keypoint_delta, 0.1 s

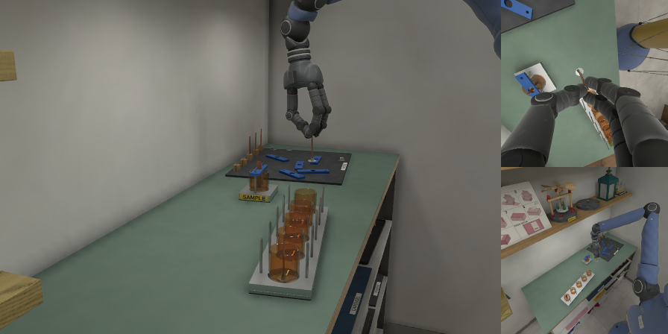R 153 222 1238, 15 97 -18, 75 -22 -62, 0, tips 0 -6 176, 15 9 178, -15 8 177. Base. Camera 415, 0 25 97, 100 0 0

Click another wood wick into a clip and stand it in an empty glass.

R490496446497499499496499498t500500500i500500500 B500500500
